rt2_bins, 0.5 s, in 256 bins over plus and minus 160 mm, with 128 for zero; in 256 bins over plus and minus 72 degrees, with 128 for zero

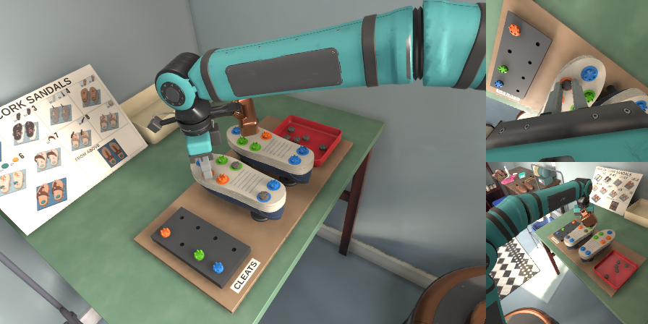R 756 353 118, 0 0 -100, 84 -54 0, 19. Camera 280 603 610, 59 -44 -67, -67 -74 -10

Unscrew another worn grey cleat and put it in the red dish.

0 128 128 129 128 128 212 255
